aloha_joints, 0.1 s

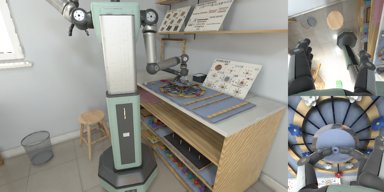R joints -13 -3 61 110 42 -105 -120, 130 -560 870, -1 0 -100, 95 31 -1, 15, tips 0 -18 129, 23 98 133, 0 14 130, -23 99 132. L joints 161 52 -139 121 -84 39 -127, 411 330 1315, 0 0 -100, 0 -100 0, 126, tips 0 76 145, 23 -74 147, 0 -74 147, -23 -74 147. Torso joints 889. Base. Camera -1118 34 1308, 91 -17 -38, -19 -98 -2
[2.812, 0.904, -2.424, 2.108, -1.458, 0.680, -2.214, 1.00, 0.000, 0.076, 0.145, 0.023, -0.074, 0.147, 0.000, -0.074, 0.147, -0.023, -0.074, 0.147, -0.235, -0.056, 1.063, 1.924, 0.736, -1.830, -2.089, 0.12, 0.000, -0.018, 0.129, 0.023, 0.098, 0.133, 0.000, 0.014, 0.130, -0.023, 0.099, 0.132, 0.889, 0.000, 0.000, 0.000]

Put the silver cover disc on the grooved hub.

[2.812, 0.904, -2.424, 2.108, -1.458, 0.680, -2.214, 1.00, 0.000, 0.076, 0.145, 0.023, -0.074, 0.147, 0.000, -0.074, 0.147, -0.023, -0.074, 0.147, -0.225, -0.052, 1.066, 1.910, 0.735, -1.822, -2.092, 0.00, 0.000, -0.016, 0.128, 0.023, 0.099, 0.132, 0.000, 0.011, 0.129, -0.023, 0.099, 0.132, 0.889, 0.000, 0.000, 0.001]
